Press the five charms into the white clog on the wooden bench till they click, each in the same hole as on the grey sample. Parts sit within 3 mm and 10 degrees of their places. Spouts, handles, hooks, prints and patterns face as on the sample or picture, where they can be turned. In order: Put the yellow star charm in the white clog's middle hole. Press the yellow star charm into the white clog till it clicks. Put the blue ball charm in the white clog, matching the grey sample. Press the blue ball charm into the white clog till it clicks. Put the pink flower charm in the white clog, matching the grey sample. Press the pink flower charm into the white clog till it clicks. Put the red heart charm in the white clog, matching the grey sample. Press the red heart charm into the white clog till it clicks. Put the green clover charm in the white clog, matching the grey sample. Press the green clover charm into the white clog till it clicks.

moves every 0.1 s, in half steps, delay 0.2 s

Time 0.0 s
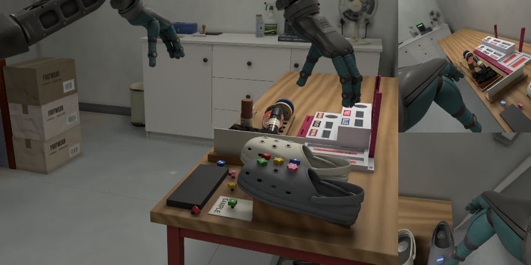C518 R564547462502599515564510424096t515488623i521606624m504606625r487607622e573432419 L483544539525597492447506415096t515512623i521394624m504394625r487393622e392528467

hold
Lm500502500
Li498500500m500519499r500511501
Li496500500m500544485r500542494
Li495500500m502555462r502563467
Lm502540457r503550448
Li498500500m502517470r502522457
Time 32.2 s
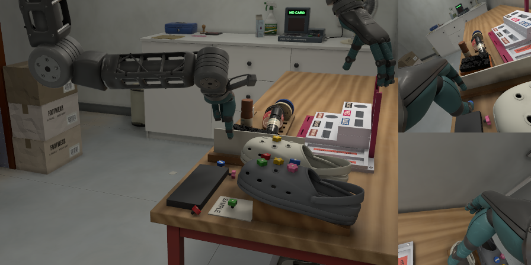C518 R598547503505599514551510414096t515488623i521606624m504606625r487607622e599432460 L523587524516598513497513401017t515476624i515431625m507457574r490460566e424541509

L479532526498460484500
L482536523498462484500
L487542520498462484500
L492552516496464485500
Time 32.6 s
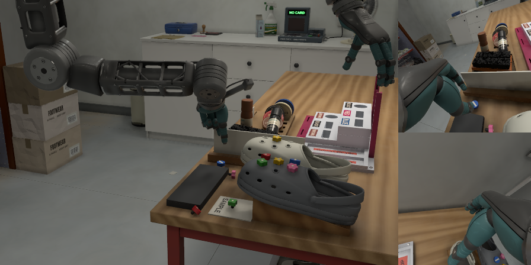C518 R598547503505599514551510414096t515488623i521606624m504606625r487607622e599432460 L518593530523596517526511404017t515476624i515431625m507457574r490460566e423542504

L500554513496470485500
L503552508
L504538505499494498500
L504518502500498500500
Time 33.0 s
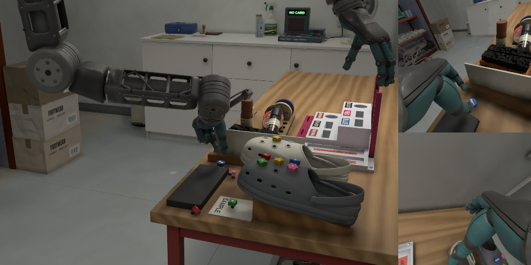C518 R598547503505599514551510414096t515488623i521606624m504606625r487607622e599432460 L517605533528594520548504413017t515476624i515431625m507457574r490460566e426543499

hold
hold
L499500498
hold
hold
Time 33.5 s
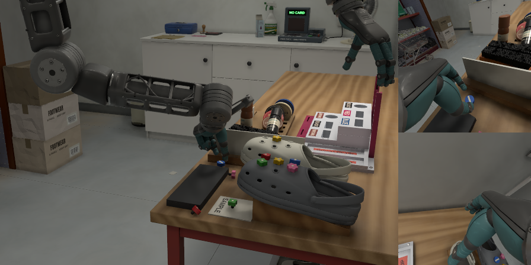C518 R598547503505599514551510414096t515488623i521606624m504606625r487607622e599432460 L517607533528594521549504413017t515476624i515431625m507457574r490460566e428543498

L501512502e504500509
L501526504
L502528506
L502522503
hold
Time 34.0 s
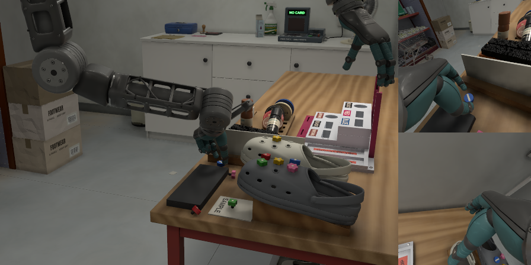C518 R598547503505599514551510414096t515488623i521606624m504606625r487607622e599432460 L517610534528594521549505413017t515476624i515431625m507457574r490460566e429543499

hold
L500500500
hold
hold
hold
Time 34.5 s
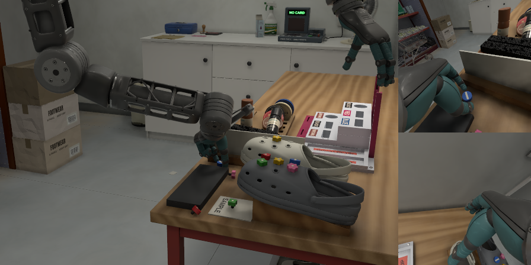C518 R598547503505599514551510414096t515488623i521606624m504606625r487607622e599432460 L518613534528594521549504413017t515476624i515431625m507457574r490460566e430543499

Lt500496500i500503500
hold
Lt500496500i500503500
Lt500497500i500503500
Lt500497500i500503500
Lt500497500i500503500
Lt500501500i500499500
Lt500497499i500503499m500500499r500500499
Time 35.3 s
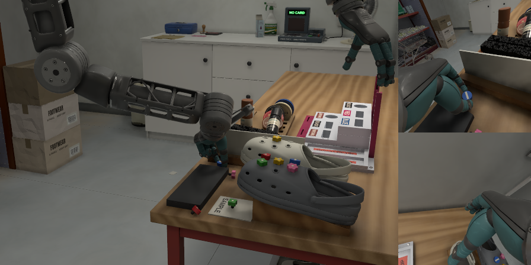C518 R598547503505599514551510414096t515488623i521606624m504606625r487607622e599432460 L518613534528594521549504413010t515470624i516435625m507457574r490460566e430543499

Lt500496499i500505499m500500497r500500497
Lt500495499
Lm500500497r500500497
Lt500495499m500500497r500500497
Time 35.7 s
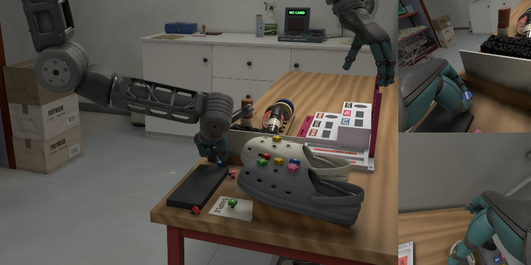C518 R598547503505599514551510414096t515488623i521606624m504606625r487607622e599432460 L518613534528594521549504413009t515470624i515436625m507456572r490460564e430543499

Li501505499m500500497
Lm500500497r500499498
L502492499
L502478496
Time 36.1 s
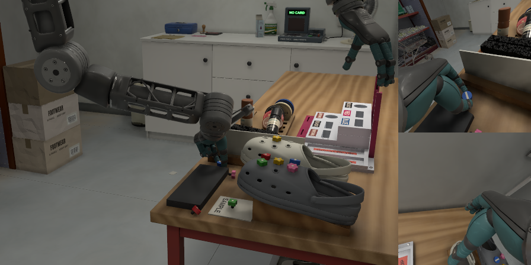C518 R598547503505599514551510414096t515488623i521606624m504606625r487607622e599432460 L518612534528594521549504413008t515470624i515436625m507456568r490459561e430543499

L513458490498504501500t500495499r500499499
L533438481495510504500
L555422474492520506500
L570416470490530507500e534494515
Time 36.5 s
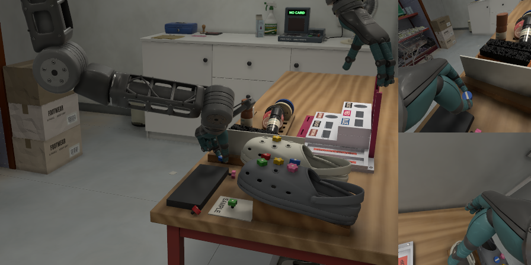C518 R598547503505599514551510414096t515488623i521606624m504606625r487607622e599432460 L519607533528594519547504412008t515470624i516436625m507456567r490458560e429543499

L576416471489538508500e540492523
L579414469488540507500e546488521
L579414469486540505500e552484533
L578416467485538504500e557474560
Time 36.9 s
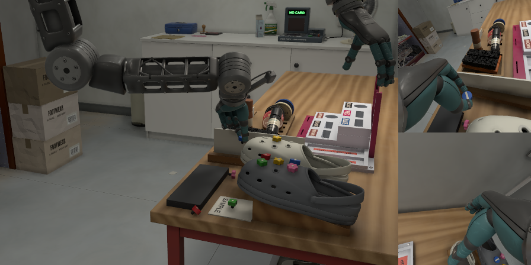C518 R598547503505599514551510414096t515488623i521606624m504606625r487607622e599432460 L533590526526596507527500404008t515470624i516436625m507456567r490458559e435542501

L577416470485540504500e564464582
L579416469486540501500e567452587
L573440463484540499500e561450575
L564482455483538498500e547454557
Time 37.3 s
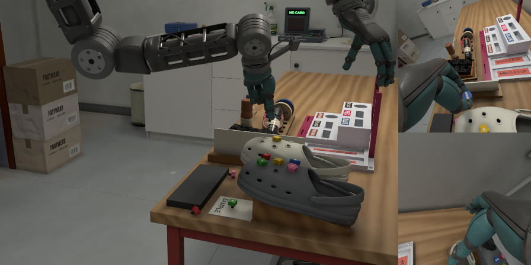C518 R598547503505599514551510414096t515488623i521606624m504606625r487607622e599432460 L549573519523597491500491400008t515470624i516436625m507456567r490458559e447537512

L539532456486534498500e525466546
L512568466489524496500e502476543
L491578482493514498500e486492528
L488562491496506498500e486504508
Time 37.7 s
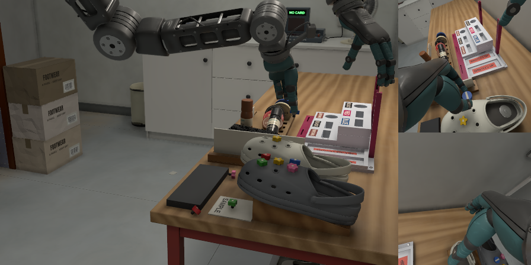C518 R598547503505599514551510414096t515488623i521606624m504606625r487607622e599432460 L560571510520595477475482405008t515470624i516436625m507456567r490458559e457528524

L492536493
L498516497
hold
hold
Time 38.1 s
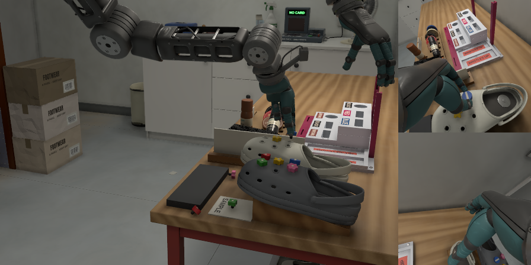C518 R598547503505599514551510414096t515488623i521606624m504606625r487607622e599432460 L558582507520594473471480407008t515470624i516436625m507456567r490458559e455527527

hold
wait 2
L499500498498498497500
L499502498495494494500
L499506498
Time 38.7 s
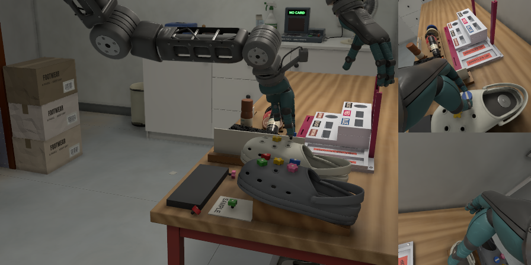C518 R598547503505599514551510414096t515488623i521606624m504606625r487607622e599432460 L558582507520594473471480406008t515470624i516436625m507456567r490458559e454528527

L499508498
L499508498
L499508498
L497508500
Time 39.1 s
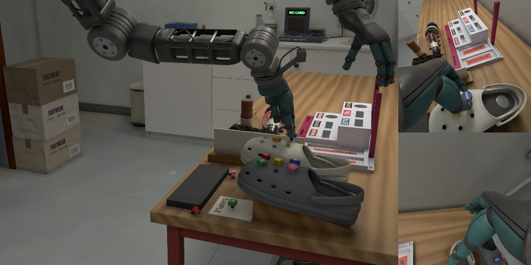C518 R598547503505599514551510414096t515488623i521606624m504606625r487607622e599432460 L558583507523593472473479406008t515470624i516436625m507456567r490458559e453528527

L499506498
hold
Lt501495499m500500499
hold
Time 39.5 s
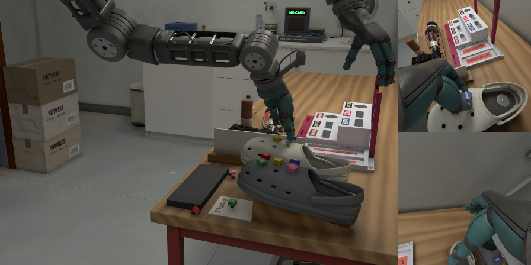C518 R598547503505599514551510414096t515488623i521606624m504606625r487607622e599432460 L558584507523593472473479406008t515470624i516436625m507456567r490458559e453529526

hold
Lt500497499i500502499
L500500500t499500500i500501500m500500501
Lt500502500i500498500
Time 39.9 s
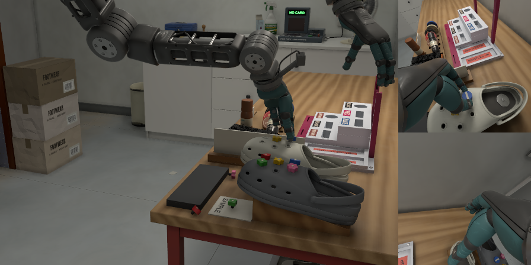C518 R598547503505599514551510414096t515488623i521606624m504606625r487607622e599432460 L558584507523593472473479406008t515470624i516436625m507456566r490458559e453529526

L500498500t500504500i500496500
L501492502t500506500i500494500m500500502r500501502
L502484503m500501503r500501504
L502480496502502509500m499500505r500501505e524480512
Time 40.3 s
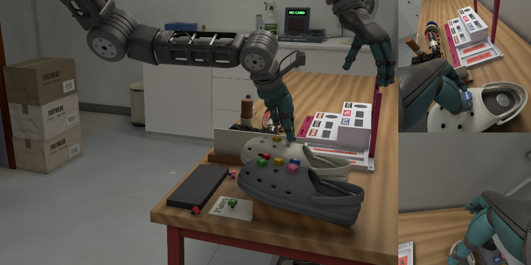C518 R598547503505599514551510414096t515488623i521606624m504606625r487607622e599432460 L558584507523593472473479406011t515472624i515434625m507456567r490458559e453529526

L502482486504506519500m499500505r500501504e545468514
L504484475507508530500m500500502e562466499
L500490470506508535500m500500502
L497496472506506528500r500500501
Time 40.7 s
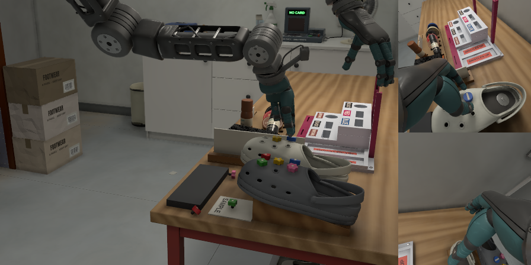C518 R598547503505599514551510414096t515488623i521606624m504606625r487607622e599432460 L558581506518595473473478406018t515476624i515429626m506457572r490459564e457525528

L498504484502504516500
L494516492
L494524495
L492530493500500500500
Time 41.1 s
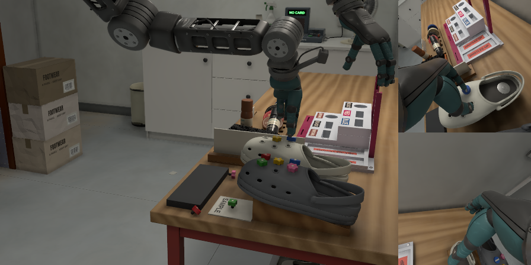C518 R598547503505599514551510414096t515488623i521606624m504606625r487607622e599432460 L557581501498597476473476407019t515477624i515429626m506457574r490460566e466522524

L487538490
L486538488
L488532487i499495502
L493512488i499493503
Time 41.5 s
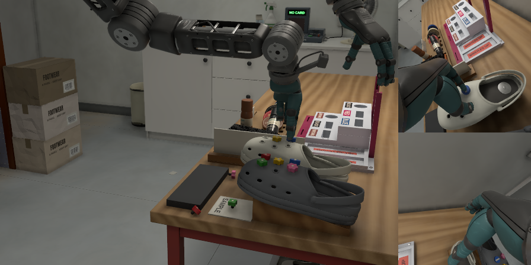C518 R598546504505599514551510414096t515488623i521606624m504606625r487607622e599432460 L557582502499598478473479406016t515477624i515433624m506457574r490460566e466522523

L498490491i499492503
L500476497i499492502
L505470506i500495501e507488512
L505478506i500501500
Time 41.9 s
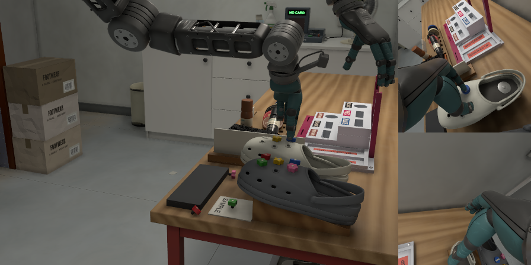C518 R598547503505599514551510414096t515488623i521606624m504606625r487607622e599432460 L557581500498597477472477407019t515477624i515428626m506457574r490460566e466522524

L502492503i500504499
Li500504499
hold
hold
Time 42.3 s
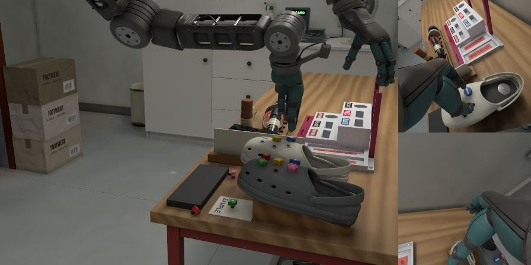C518 R598547503505599514551510414096t515488623i521606624m504606625r487607622e599432460 L558577501498597476473477407020t515477624i515427626m506457574r490460566e467521525

L491496504t501498500i501503500
L478494511t501495499i501506499m500500498r500500497
L455500523503498498500t500498500i500503500m500499500r501500500
L432510533508498494500t500501500i500499500r500500501
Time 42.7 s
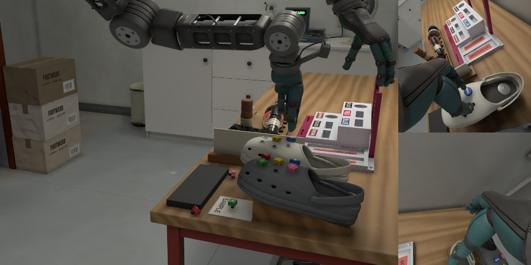C518 R598547503505599514551510414096t515488623i521606624m504606625r487607622e599432460 L557577502498597476473476407018t515476624i515429625m506457574r490460566e467521525

L411518539511496492500m500500502e413518547
L404524542514496489500e406514548
L404532542516494488500i499500500e403510540
L410544540515494486500e404510529
